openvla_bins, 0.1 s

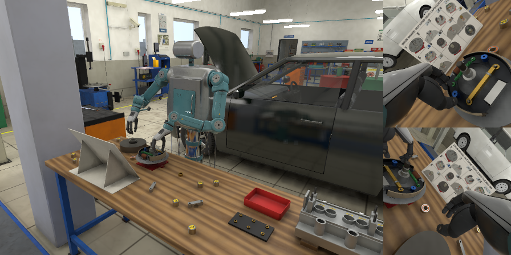R -405 27 1673, -1 95 31, -38 28 -88, 29, tips 15 25 124, 24 69 125, 6 69 125. L -201 139 1505, 0 95 31, 76 -20 61, 30, tips 15 -25 125, 24 -69 125, 7 -69 125. Base. Camera 715, 1 -95 -31

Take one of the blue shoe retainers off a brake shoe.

128 128 128 128 128 128 78 128 128 128 128 128 128 128 128 128 128 133 130 128 128 128 70 128 125 128 128 130 129 128 130 128 128 128 128
